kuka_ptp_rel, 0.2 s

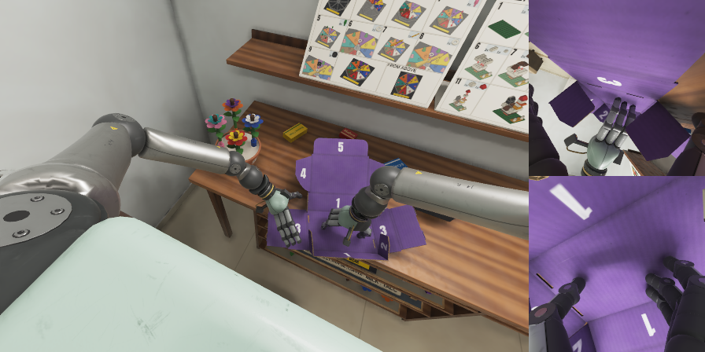R joints 81 20 -116 90 -58 -14 69, 503 -90 780, 9 0 -100, -2 100 0, 82, tips 0 -53 145, 23 68 145, 0 47 146, -23 48 147. L joints 60 47 -103 94 -21 17 -31, 461 66 796, 2 -78 -63, 95 21 -23, 126, tips 0 102 125, 23 -102 129, 0 -102 129, -23 -102 129. Torso joints 783. Base. Camera 118 34 1500, 53 26 -81, 44 -90 0

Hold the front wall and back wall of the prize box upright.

R: GRIP(81.4)
R: SET_index({index_x 0.0, index_y -6.6, index_z 0.9})
L: PTP_REL {A1 0.37, A2 -2.57, A3 0.01, A4 -1.01, A5 -1.02, A6 -1.57, A7 0.47}
